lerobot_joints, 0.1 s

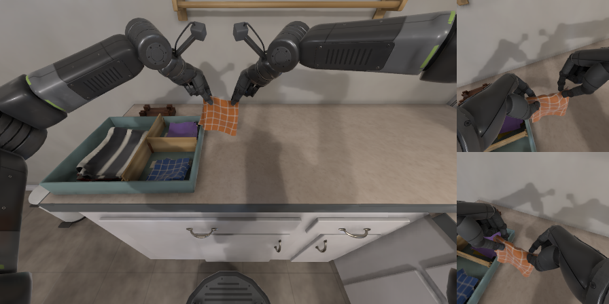R joints 130 26 -119 87 104 -41 71, 573 -18 210, 0 48 -88, 100 0 0, 0, tips 15 40 123, 16 56 124, 7 46 62, -11 43 56, -22 42 51. L joints 105 35 -81 89 81 -67 67, 573 62 211, 0 -44 -90, -100 0 0, 0, tips 18 -40 123, 18 -56 124, 7 -45 62, -10 -43 56, -22 -42 51. Torso joints 307. Base. Head 0 42. Camera 92 -1 437, 72 0 -69, 0 -100 0
{"right_j1.pos": 129.7, "right_j2.pos": 25.5, "right_j3.pos": -118.7, "right_j4.pos": 87.4, "right_j5.pos": 104.2, "right_j6.pos": -40.8, "right_j7.pos": 71.1, "right_grip.pos": 0, "right_thumb_x.pos": 15.2, "right_thumb_y.pos": 40.2, "right_thumb_z.pos": 123.1, "right_index_x.pos": 16.4, "right_index_y.pos": 55.9, "right_index_z.pos": 124.0, "right_middle_x.pos": 6.9, "right_middle_y.pos": 45.6, "right_middle_z.pos": 62.4, "right_ring_x.pos": -10.5, "right_ring_y.pos": 43.0, "right_ring_z.pos": 55.9, "right_little_x.pos": -22.0, "right_little_y.pos": 42.2, "right_little_z.pos": 51.0, "left_j1.pos": 104.9, "left_j2.pos": 34.6, "left_j3.pos": -80.6, "left_j4.pos": 88.8, "left_j5.pos": 81.2, "left_j6.pos": -67.0, "left_j7.pos": 66.8, "left_grip.pos": 0, "left_thumb_x.pos": 18.2, "left_thumb_y.pos": -40.0, "left_thumb_z.pos": 122.9, "left_index_x.pos": 17.5, "left_index_y.pos": -55.7, "left_index_z.pos": 124.0, "left_middle_x.pos": 6.5, "left_middle_y.pos": -45.1, "left_middle_z.pos": 62.4, "left_ring_x.pos": -10.4, "left_ring_y.pos": -42.8, "left_ring_z.pos": 55.7, "left_little_x.pos": -22.0, "left_little_y.pos": -42.1, "left_little_z.pos": 50.9, "t1.pos": 307.5, "forward.pos": 0.0, "left.pos": 0.0, "turn_left.pos": 0.0, "pan.pos": 0.1, "tilt.pos": 42.0}

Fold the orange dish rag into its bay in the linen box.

{"right_j1.pos": 129.8, "right_j2.pos": 25.7, "right_j3.pos": -118.7, "right_j4.pos": 87.5, "right_j5.pos": 104.2, "right_j6.pos": -40.8, "right_j7.pos": 71.1, "right_grip.pos": 0, "right_thumb_x.pos": 15.6, "right_thumb_y.pos": 46.0, "right_thumb_z.pos": 121.2, "right_index_x.pos": 17.3, "right_index_y.pos": 50.2, "right_index_z.pos": 121.9, "right_middle_x.pos": 6.8, "right_middle_y.pos": 45.1, "right_middle_z.pos": 62.7, "right_ring_x.pos": -10.7, "right_ring_y.pos": 43.1, "right_ring_z.pos": 55.6, "right_little_x.pos": -21.5, "right_little_y.pos": 42.2, "right_little_z.pos": 51.0, "left_j1.pos": 105.0, "left_j2.pos": 34.4, "left_j3.pos": -80.6, "left_j4.pos": 88.9, "left_j5.pos": 81.2, "left_j6.pos": -67.0, "left_j7.pos": 66.9, "left_grip.pos": 0, "left_thumb_x.pos": 17.2, "left_thumb_y.pos": -55.7, "left_thumb_z.pos": 116.3, "left_index_x.pos": 19.4, "left_index_y.pos": -40.3, "left_index_z.pos": 117.4, "left_middle_x.pos": 6.5, "left_middle_y.pos": -45.0, "left_middle_z.pos": 63.1, "left_ring_x.pos": -10.6, "left_ring_y.pos": -43.1, "left_ring_z.pos": 55.7, "left_little_x.pos": -21.6, "left_little_y.pos": -42.1, "left_little_z.pos": 50.8, "t1.pos": 307.5, "forward.pos": 0.7, "left.pos": 52.9, "turn_left.pos": -0.1, "pan.pos": 0.1, "tilt.pos": 42.0}
